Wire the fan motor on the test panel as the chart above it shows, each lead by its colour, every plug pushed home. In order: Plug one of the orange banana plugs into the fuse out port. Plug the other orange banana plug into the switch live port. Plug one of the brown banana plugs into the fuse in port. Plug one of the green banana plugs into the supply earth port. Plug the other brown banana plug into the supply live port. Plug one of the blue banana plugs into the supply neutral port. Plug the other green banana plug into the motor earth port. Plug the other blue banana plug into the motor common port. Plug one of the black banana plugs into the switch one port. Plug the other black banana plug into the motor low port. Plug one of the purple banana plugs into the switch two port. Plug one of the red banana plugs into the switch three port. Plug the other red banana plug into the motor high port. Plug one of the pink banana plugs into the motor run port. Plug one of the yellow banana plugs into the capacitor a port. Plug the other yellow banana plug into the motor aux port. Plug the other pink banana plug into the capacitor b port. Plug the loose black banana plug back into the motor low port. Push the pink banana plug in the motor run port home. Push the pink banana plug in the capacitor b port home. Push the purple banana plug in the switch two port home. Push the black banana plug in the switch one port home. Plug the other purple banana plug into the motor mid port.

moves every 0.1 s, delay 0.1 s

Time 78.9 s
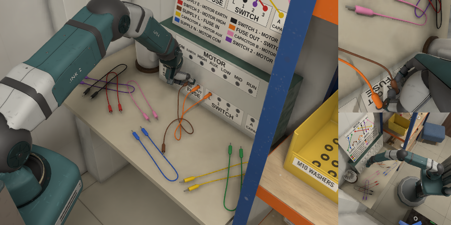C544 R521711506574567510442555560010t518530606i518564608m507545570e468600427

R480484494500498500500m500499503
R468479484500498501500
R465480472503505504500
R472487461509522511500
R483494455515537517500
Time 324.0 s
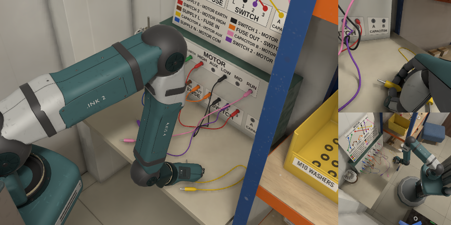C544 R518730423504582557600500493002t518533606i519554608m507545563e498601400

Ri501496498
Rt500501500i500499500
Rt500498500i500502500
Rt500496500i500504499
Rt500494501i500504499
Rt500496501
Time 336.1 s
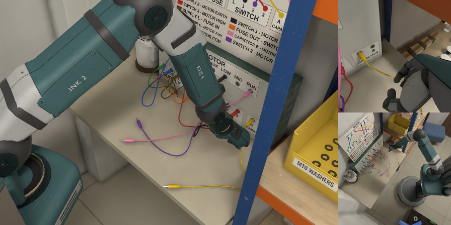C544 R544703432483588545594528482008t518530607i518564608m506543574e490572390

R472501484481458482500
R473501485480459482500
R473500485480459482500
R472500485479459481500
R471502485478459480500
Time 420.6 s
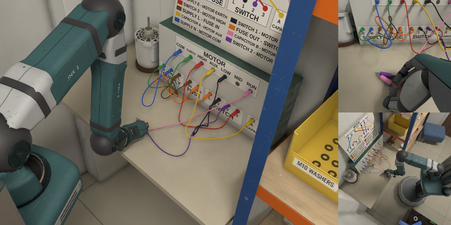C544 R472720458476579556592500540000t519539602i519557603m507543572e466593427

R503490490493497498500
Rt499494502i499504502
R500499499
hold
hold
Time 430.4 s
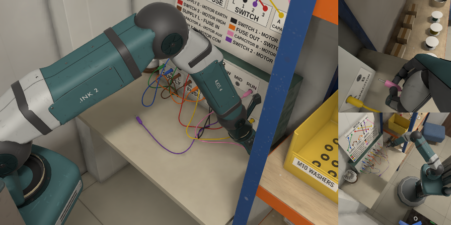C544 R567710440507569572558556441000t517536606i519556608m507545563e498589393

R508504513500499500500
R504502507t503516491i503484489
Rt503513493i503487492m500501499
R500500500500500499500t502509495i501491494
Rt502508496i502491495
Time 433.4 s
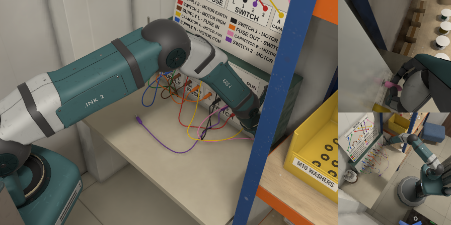C544 R574711449506568573557558441000t517536606i519556609m507545563e499597396

R508498508t504518489
R507498508
R506498507500499499500
hold
R504499504
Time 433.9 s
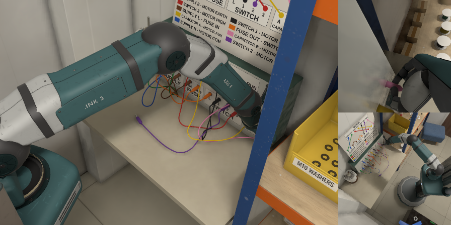C544 R575711450505568573557558442000t516536605i518557609m507545563e499598396

R503499502
R501500501
R500500500500500500500
R500500500
R500500500
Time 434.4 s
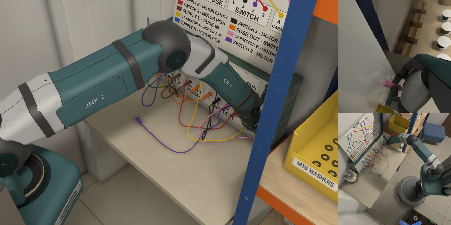C544 R575711450505568573558557442000t516536606i518556609m507545563e499597396

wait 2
Rt502509495i502490494
Rt499500500i500499500
Rt500498500i500502500
Rt500496500i499504500
Rt500494500i499508499m500499503
Rt501493501i499507499m500499506
Rt502498501i500503499
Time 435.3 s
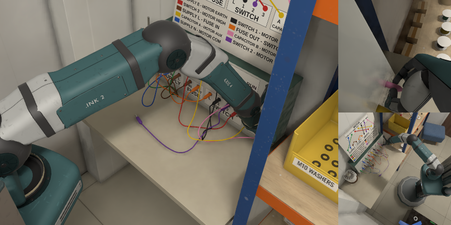C544 R575711450506568573558557442010t516529606i518564608m507544566e499597396

Rt501501501m500500506
R499497496m500500505
R499490490500501500500m500499505
R497484482500503500500
R493482476500503500500
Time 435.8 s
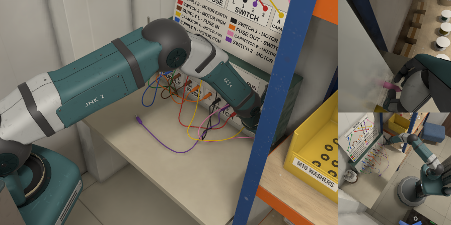C544 R575708448507568573557557441009t517530607i518564608m507544573e499592394

R488485474500503500500
R483490475500503500500
R482494478
R486497483
R491498490500501500500
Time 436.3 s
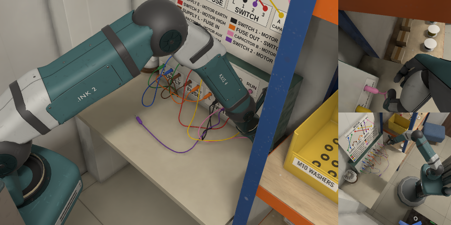C544 R568702435510568572554557439008t517530607i518564608m507543574e496581389

R496500496
hold
hold
hold
R492500504499496499500t500498500i499501500
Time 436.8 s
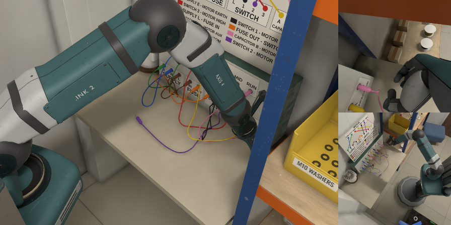C544 R566702433511568572554557438008t517530607i518564608m507543574e496580389

R483500508498492497500
R470500514498487494500i500501500
R459500519498482491500
R450500524497478488500
R444500527496475487500
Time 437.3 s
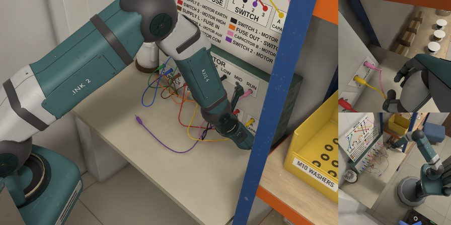C544 R549703440501570571575547453011t517528607i518565608m507543574e491576393

R442500529496474487500
R440500530496473486500
R440500530497473485500
R440501530497473485500
R440502530498473485500
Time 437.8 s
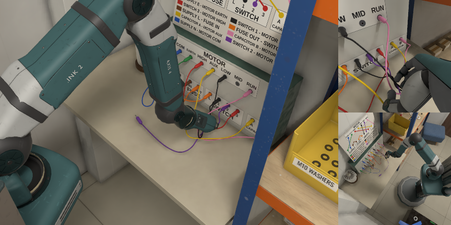C544 R519703453488577563597521493011t517528607i518565608m507543574e480573404

R440504530498474485500
R443511529499476487500
R447519526499479490500
R455528518499485495500i500493498
R464534511499491499500i501484496
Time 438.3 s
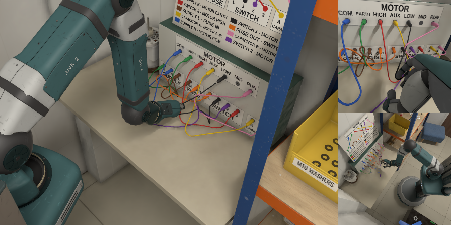C544 R494709466483581556595499531023t517528607i515589611m507543574e471580417

R471533506499495501500i503473494
R475529505498496502500i504465492
R478523502t500501499i506457490
Ri507450487
Rt500500499i508444486
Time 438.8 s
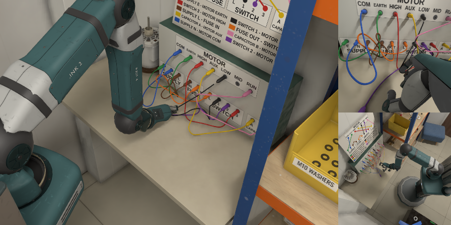C544 R491715468483580557594496535029t517528606i516602608m507543574e471588421

Ri506443485
R483513500i503444485
hold
R483513500i504445486
Rt501500500i505446487
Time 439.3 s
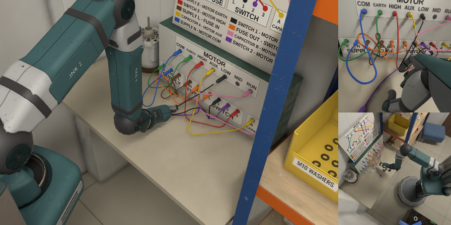C544 R491715468482580557594496534028t517528606i516598605m507543574e471588421

hold
hold
hold
hold
hold
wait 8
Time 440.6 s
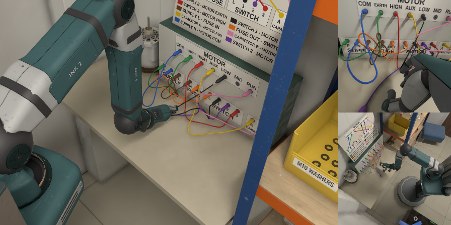C544 R491715468482580557594496535027t518528606i514597605m507543574e471588421

hold
hold
hold
hold
hold
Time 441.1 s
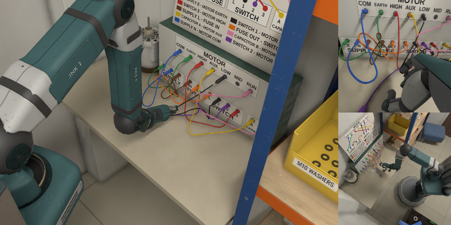C544 R490715468482580557594496535027t518528606i514597605m507543574e471588421

hold
hold
hold
hold
hold
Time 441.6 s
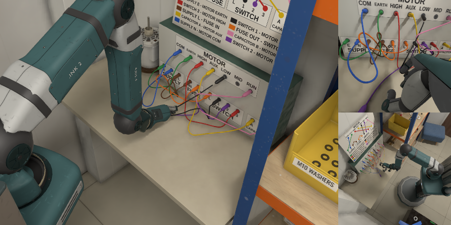C544 R490715468482580557594496535027t518528606i514596604m507543574e471588421

hold
hold
R499500502i502495495
R501500500500501501500t499500500i500500499m499501501
Rt499500500i499503502
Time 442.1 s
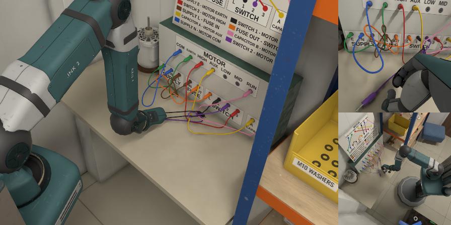C544 R486718468479581554593500536002t518529606i522548594m506543574e469589423

Ri498506505
Ri497508506
Ri496508506
R500500500500500500500i496508505
R499500501i496508505
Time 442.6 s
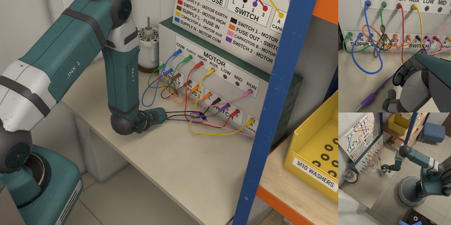C544 R487718468479581555594500535007t517529606i519558602m506544575e470589423

Ri495508505
Ri497505504
Ri499501501
Ri500499500
hold
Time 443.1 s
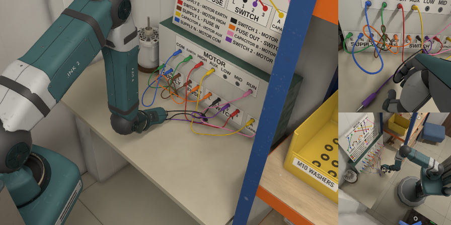C544 R486718468479581555594500535012t517529606i517566608m506544575e469589423

R500501500499499499500
R498501501497495497500
R495502504493491494500
R492504506489485490500
R490505508486480487500i500499499
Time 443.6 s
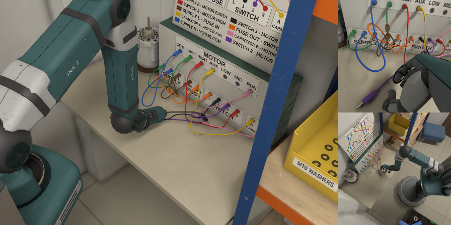C544 R485719468480586547590497544011t517529606i517566608m506544574e468588423

R489506509485477485500
R488506510485475485500
R486506510485474485500
R486506510485473485500i500497499
R484507510486472485500i501495499
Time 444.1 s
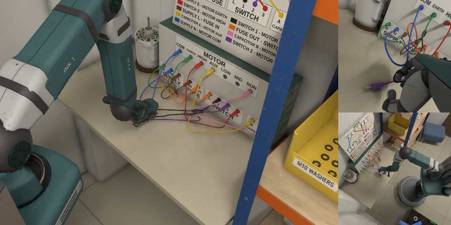C544 R481722472493599514558492581014t517529606i517571609m506544574e463586425

R482508510486472485500i501492498
R479511511486471485500i502490497
R476514510486471486500i502488497
R478520507490478490500i502487496
R478525504493486495500i502487496
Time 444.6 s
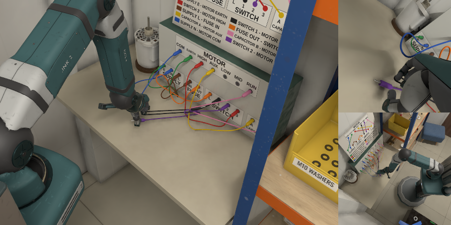C544 R479726475515599497520500598013t517528606i517569609m506544574e459588428

R477525502495491498500i502488495
R496500502500500499500t500498500i502491495 B500500500
hold
hold
Ri501497498
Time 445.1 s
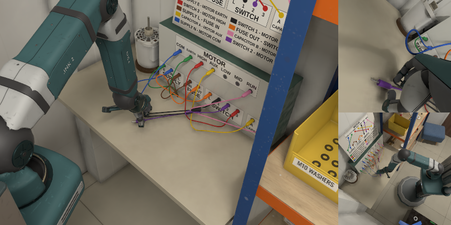C544 R481726476516599498521498598011t517527606i518563606m506544574e461589427

hold
Ri501498499
Ri501498499
R490505499i501498500
Ri501498500
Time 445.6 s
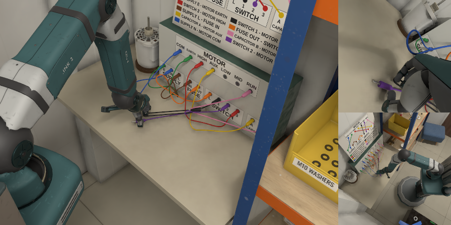C544 R481726476516599498520499598013t517527606i518565606m506544574e460589428

Ri501499500
hold
Ri501498499
hold
hold
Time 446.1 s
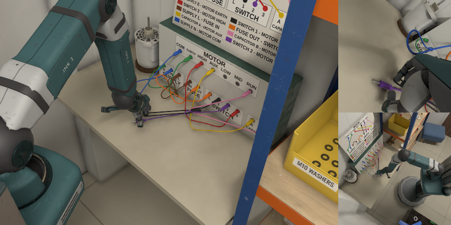C544 R481726476516599498520499598014t517527606i517567608m506544574e460589427

hold
R495504499498499500500
R501504498498500500500
R505503498498500500500
R508502498498501500500i501498499
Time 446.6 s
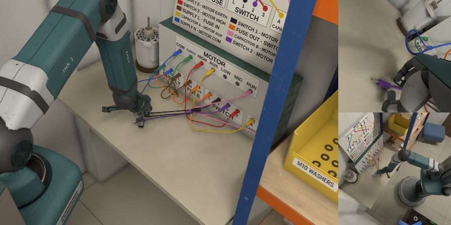C544 R483727476516599497522499598014t517527606i517567607m506544574e462589427

R510501498499501500500
R513500497499502499500
R514500496500502500500
R515499497500503500500i501500500
R515499498500503500500i499501501
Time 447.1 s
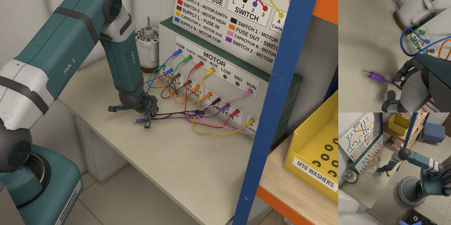C544 R489726474516599495525500597013t517527606i518565607m506544574e465590425

R513499498i499502501
R507500498500501500500
hold
hold
R500500500
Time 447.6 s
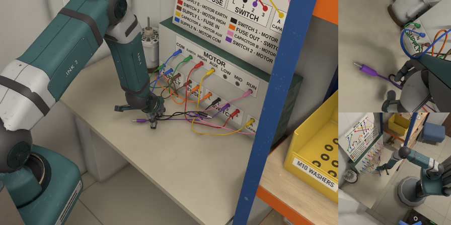C544 R493726474516599495528500596014t517527606i517567608m506544574e467590424

hold
hold
R499501500493496501500
R498502500486493503500
R497501501485492504500
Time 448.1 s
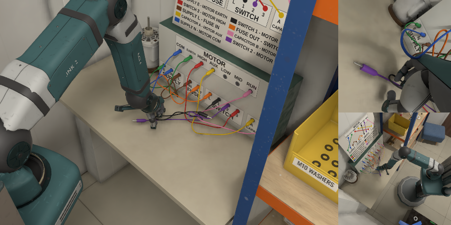C544 R493726474516598489525507597014t517527606i517567608m506544574e467589424

R497501501487493503500
R498500500492496502500
hold
R500500500
hold
